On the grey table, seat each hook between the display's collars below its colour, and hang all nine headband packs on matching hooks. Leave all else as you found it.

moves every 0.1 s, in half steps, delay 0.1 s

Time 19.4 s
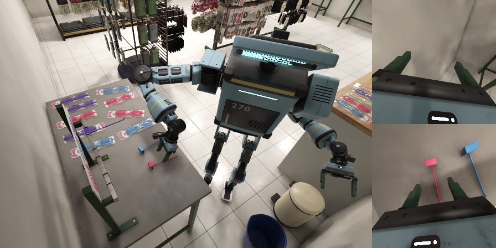C548 R475733400463591481455500589066e452651465 L687717348466528410410519539110e684710471

hold
R495512497500500500470
R487526494
R482540491
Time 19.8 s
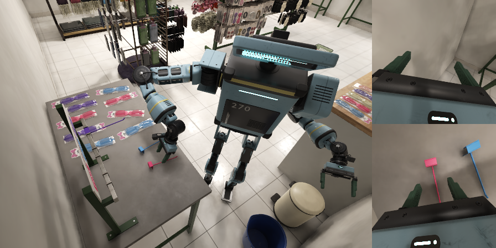C548 R475734399463591481455500589058e452652464 L687717348466528410410519539110e684710471

R480548490502500501500
R480548490
R482542491
R485534493
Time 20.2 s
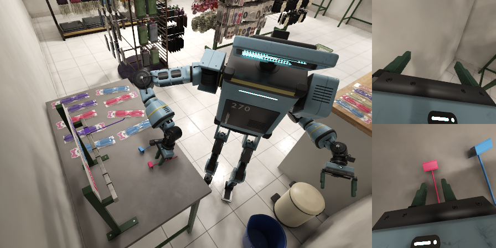C548 R471744397462591482455499589036e453655461 L687717348466528410410519539110e684710471

R489526495e503504488
R495514497
hold
hold
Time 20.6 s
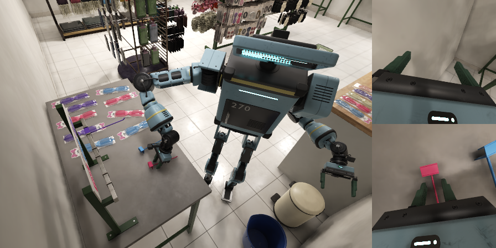C548 R468750396462591482455499589036e453656459 L687717348466528410410520539110e683709471

R500498500500498500464
hold
R500500500
hold
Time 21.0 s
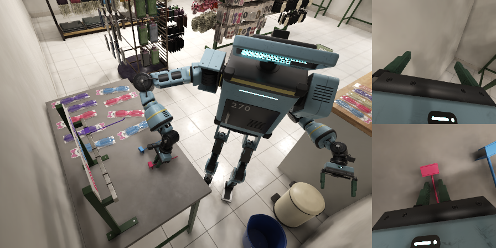C548 R468750396462591481454499589014e453656459 L687717348466528410410519539110e683709471

hold
hold
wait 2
R500480500
R498456496
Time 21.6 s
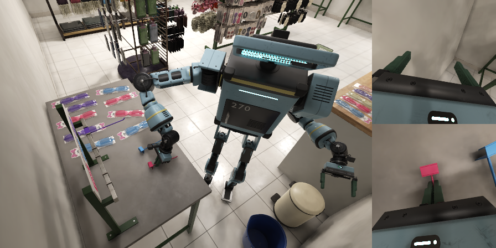C548 R468749396463591482454499589003e453656459 L687717348466528410410519539110e683709471

R492430479
R489418462501498498500
R482408446504498498500
R481408440504498498500
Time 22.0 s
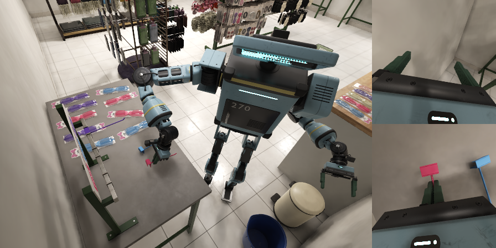C548 R466734391463591481453499589003e452652461 L687717348466528410410519539110e683709471

R482408439504498498500e501464472
R481408440502498497500e503462469
R481408440502496497500
R482406439502496497500
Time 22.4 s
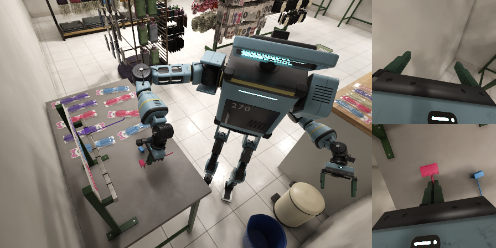C548 R462714378466593483452498588003e452644456 L687717348466528410410519539110e684710471

R482410439502498497500
R482408439502498497500
R481408440502496497500
R481406440502496497500
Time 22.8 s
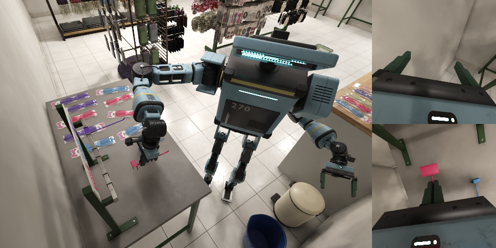C548 R458694365469594484450498586003e454638449 L687717348467528410410520539110e684710471

R484408440502496497500e523458449
R484408440502496497500
R483410442502496497500
R482420446502498497500
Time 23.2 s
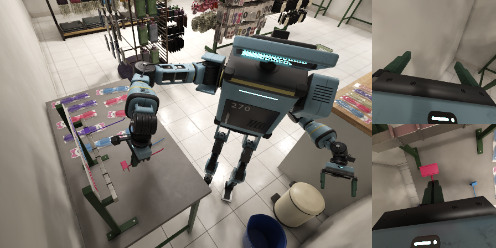C548 R455674352473595485447498585003e459630438 L687717348467528410410519539110e684710471

R479446458501498498500
R478474472
R483494486
R493498496
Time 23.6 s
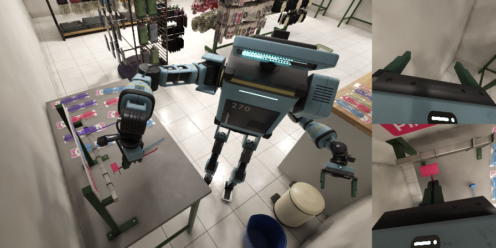C548 R450664344475596486446498584003e465625428 L687717348467528410410519539110e684710471

hold
hold
R489512491499500502500
R476526482496500502500
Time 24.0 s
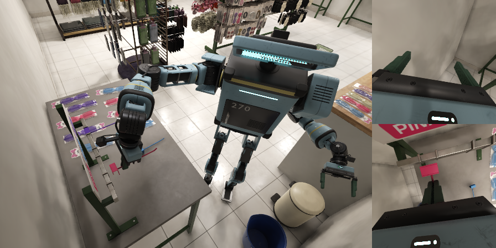C548 R450664344474596485446498584003e465625428 L687717348466528410410519539110e684710471

R471528479
R472520480
R481514485
R488512492
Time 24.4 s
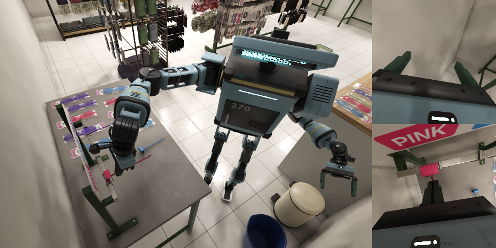C548 R444669340474595484446499584003e466628424 L687717348467528410410519539110e684710471

R495514497
R498516499
R498518499
R498520499
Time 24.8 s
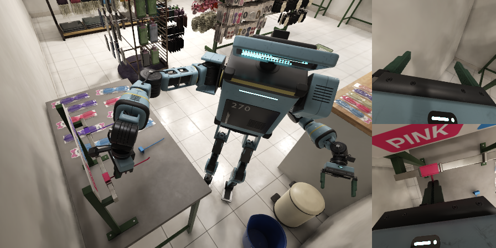C548 R443672339473595484446499584003e467630423 L687717348466528410410519539110e684710471

R498518499e499500502
R497514501
hold
hold
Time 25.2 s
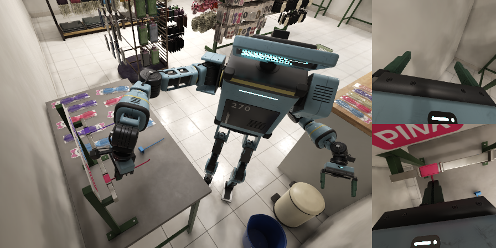C548 R443675339473595484446499584003e466630424 L687717348466528410410519539110e684709471

R498502499500500500523
hold
hold
R500500500
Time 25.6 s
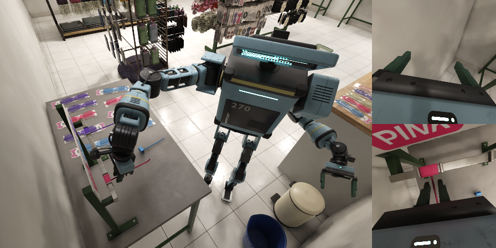C548 R443676339473595484446499584026e466630424 L687717348466528410410519539110e684709471

R502496501500500500540
R507480504
R512462510
R518452538497498501500
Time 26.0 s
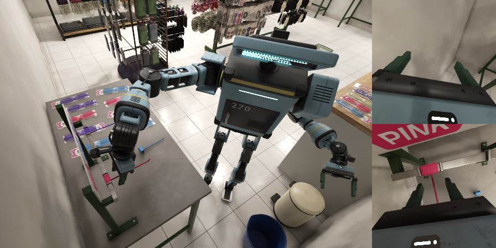C548 R444673339473595484446499584062e466630424 L687717348466528410410519539110e684710471

R522454569494496498500
R523474593494496498500
R522500602494494498500e455506607
R517532599
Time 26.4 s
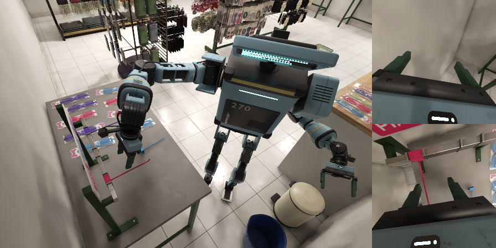C548 R449665355474594479443502582066e459627438 L687717348466528410410519539110e684709471

R513556591498496499500
R512574586499496502500
R509578579
R509580579502496501500
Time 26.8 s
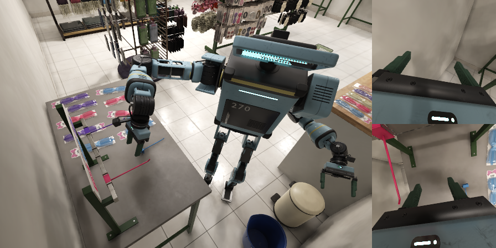C548 R451678374473593476441503581066e453634460 L687717348466528410410519539110e684710471

R510578577501496503500
R510578577
R510578577499498502500
R510576577499496502500
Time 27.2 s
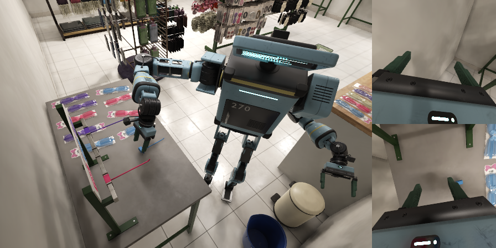C548 R453695391472593476439502579066e452641477 L687717348466528410410519539110e684710471

R511576579499496502500
R511574579501496503500
R512576581501496503500
R511574583499496502500e525512576
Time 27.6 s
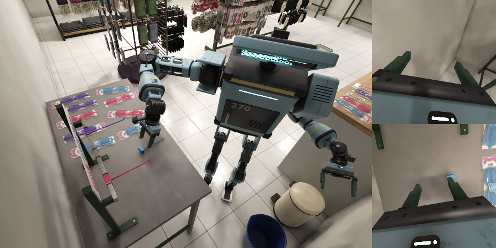C548 R456711407470592474437501577066e455646493 L687717348466528410410519539110e684709471

R509572582499496502500e530512572
R508570576e528506563
R506566568501498503500e523500546
R500554540
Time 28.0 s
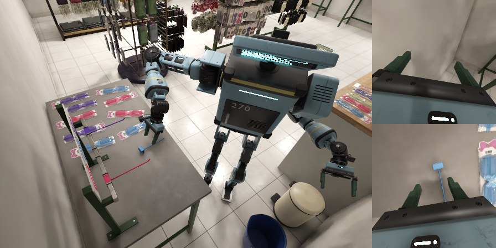C548 R458727425470591473435501576066e461648508 L687717348466528410410520539110e684710471

R496542514
R494522498
hold
R500500500
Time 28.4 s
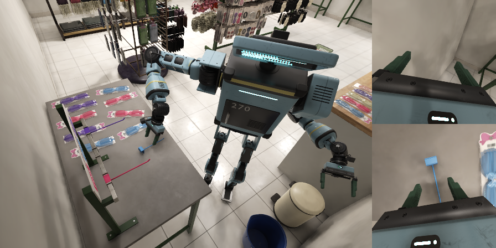C548 R457735428469591473434500576066e462648509 L687717348466528410410519539110e684710471

hold
R500500500500498500470
R493510496
R487524491499500502500
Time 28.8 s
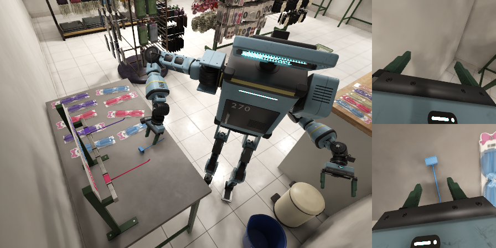C548 R457735428469591473434500575057e462648509 L687717348466528410410519539110e684710471

R481538488
R480546487e477500454
R481546485e476498452
R485542486
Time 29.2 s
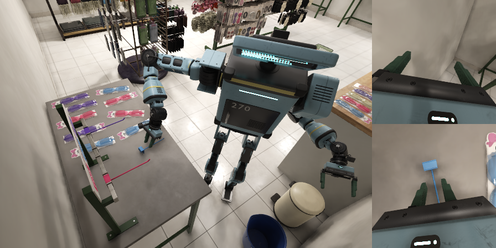C548 R453743425469591473434500575036e458648503 L687717348466528410410520539110e684710471

R488536490
R491524492
R495514497
hold
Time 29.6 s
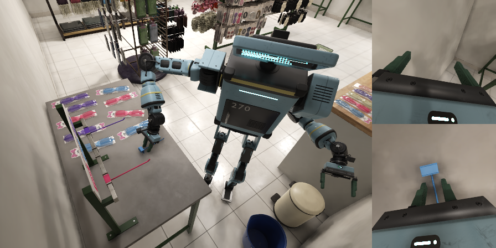C548 R451750423469591473434500575036e456649495 L687717348466528410410519539110e684709471

hold
R500500500500500500464
hold
hold
hold
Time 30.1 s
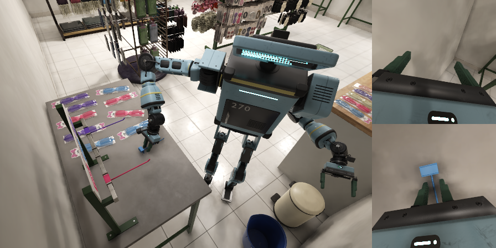C548 R450750423469591472434500575021e455649494 L687717348466528410410519539110e683709471

hold
hold
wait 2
R500482500
R501460498
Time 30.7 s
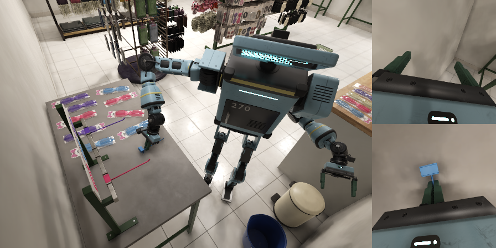C548 R450750423469591473434500575003e455649494 L687717348466528410410519539110e683709471

R506436490
R512420477501502503500
R514410466502504504500
R513408461504504505500
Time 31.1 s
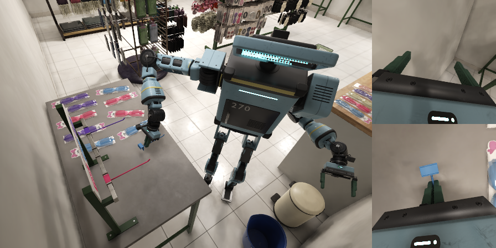C548 R452737421468591473434499576003e457647500 L687717348466528410410520539110e683709471

R507410455505504503500
R502412452503504502500
R494414446503506499500
R488416445504506498500
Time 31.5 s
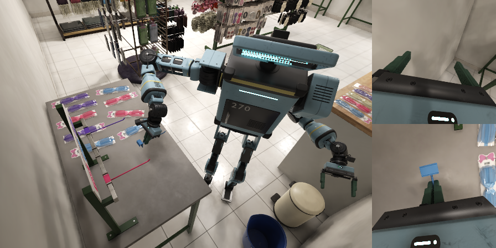C548 R454718411465591476437496578003e456646496 L687717348467528410410519539110e683709471

R480416442505504496500
R476420442503504495500
R471422441503504495500
R468422442503504495500
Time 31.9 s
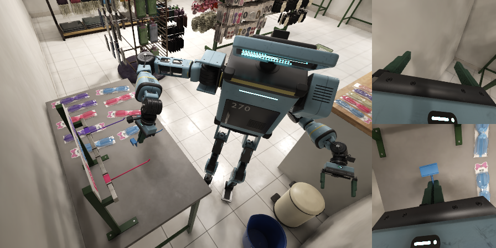C548 R450699399467592480440496580003e453645486 L687717348467528410410519539110e683709471

R468422442503506495500e493476436
R469422440503506495500
R469424440502504497500
R469424440502504494500
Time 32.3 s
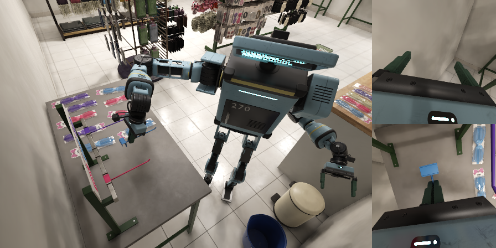C548 R443682387471594484443496582003e452640472 L687717348467528410410519539110e684710471

R470428443502506494500
R470436447502504497500
R471460460501502498500
R474482474500502500500
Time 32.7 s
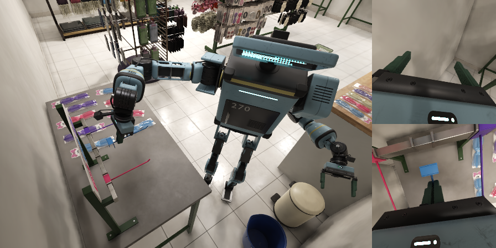C548 R437667375475596486445497584003e453634456 L687717348467528410410520539110e684710471

R483496489
hold
hold
hold
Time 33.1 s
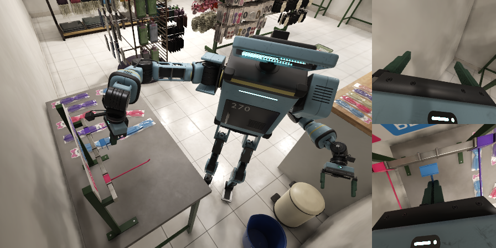C548 R433665371475596487446497584003e454633452 L687717348466528410410519539110e684710471

R487508491
R471518482
R468522480
R471518482
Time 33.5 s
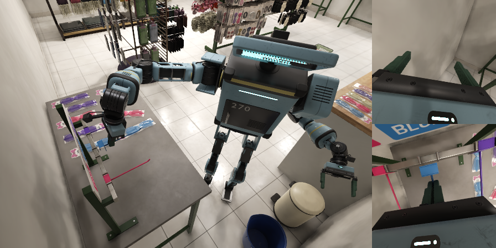C548 R430667370475596487446497584003e454634450 L687717348466528410410519539110e684710471

R480514487
R488512492
R495512497e501498498
R498514499e500498507
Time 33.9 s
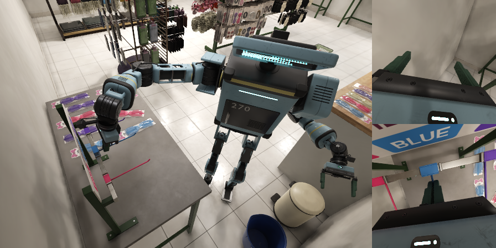C548 R425670367475596487446497584003e455634447 L687717348466528410410519539110e684710471

R500518500
R499522502
R499516502
R500510500498500499500
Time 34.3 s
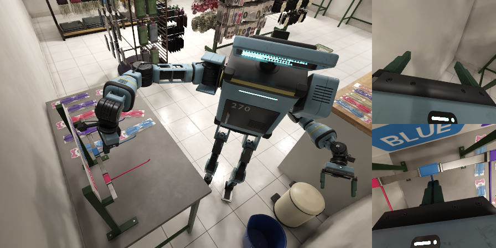C548 R425674367474596487446497584003e455635448 L687717348466528410410519539110e684710471

R501506498
hold
hold
R500500500500500500523
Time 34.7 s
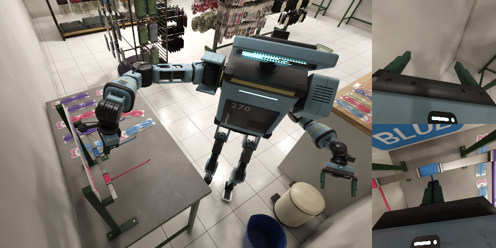C548 R425675366475596486446498584003e455636448 L687717348466528410410519539110e684710471

hold
hold
hold
R502498501500500500540
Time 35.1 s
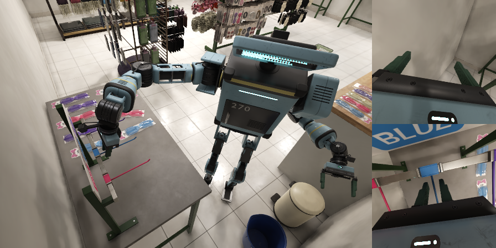C548 R425675366475596486446498584026e455636448 L687717348466528410410519539110e684710471

R505480503500500500540
R510462511500500500539
R517452537494498501500
R521450568492498502500
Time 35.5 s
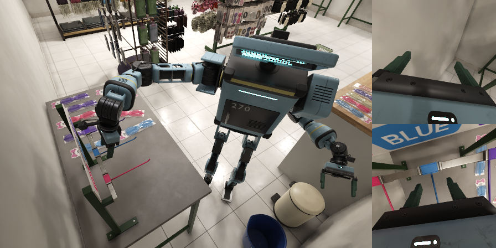C548 R426671367475596486446498584067e454634449 L687717348466528410410519539110e684710471

R520456591490496501500
R519466600490496501500
R520482603490496501500
R520500603493496500500
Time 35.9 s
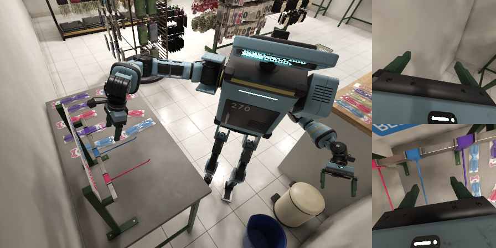C548 R431662385474594478444503583079e452636469 L687717348466528410410519539110e684710471

R519528600496498502500
R517554592501498503500
R513574577502500504500
R507588566505500503500
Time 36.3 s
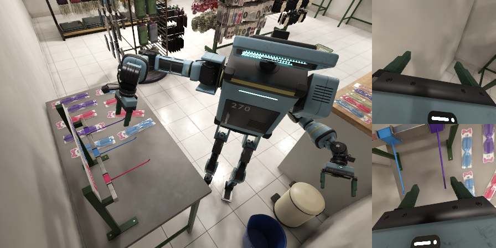C548 R435667406472592474442505581079e455642492 L687717348466528410410519539110e684710471

R497594560507502504500e525524566
R483594556505502503500e525524557
R468590553503502502500
R455590552505502503500
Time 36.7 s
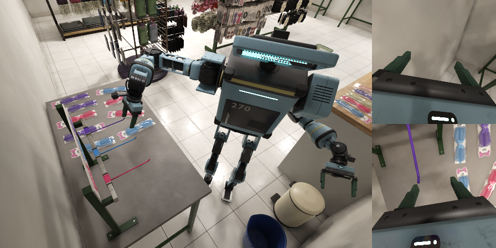C548 R434686419469592478443500582079e460647507 L687717348466528410410519539110e684709471

R444584547504502505500
R436578544502502504500
R430572543501502503500e506506509
R425568542499502502500e504508505
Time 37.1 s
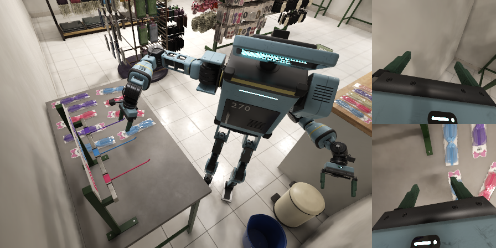C548 R423705430466592481444496583079e464648513 L687717348466528410410519539110e683709471

R426564545499502502500e500502500
R427564551499502502500e498504496
R426560552497502501500e498502496
R427560555e493504488
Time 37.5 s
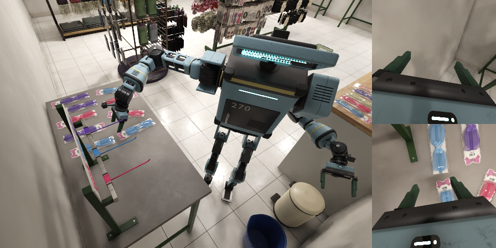C548 R406720440465592481445496584079e464649514 L687717348466528410410520539110e684709471

R429552555496500500500e491504485
R436548552496498500500e489504481
R451536543496498500500e493506486
R467518529
